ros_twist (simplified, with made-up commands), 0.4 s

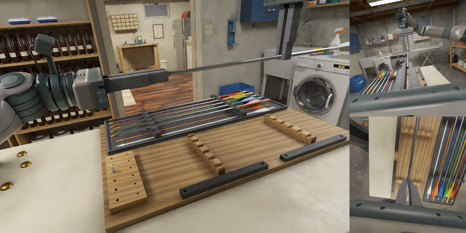R 501 -400 284, 0 0 -100, 98 -21 0, 8. L 573 -69 280, -21 -98 0, -98 21 -2, 7. Base. Camera 202 128 373, 78 -47 -42, -54 -84 -7

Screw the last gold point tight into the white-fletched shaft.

right_twist: {linear: {x: 0.000, y: 0.000, z: 0.000}, angular: {x: 0.00, y: 0.00, z: 0.00}}
right_gripper: {position: 0.000}
left_twist: {linear: {x: -0.002, y: 0.000, z: 0.001}, angular: {x: 0.29, y: 1.33, z: 0.00}}
left_gripper: {position: 0.022}
cmd_vel: {linear: {x: 0.000, y: 0.000}, angular: {z: 0.000}}
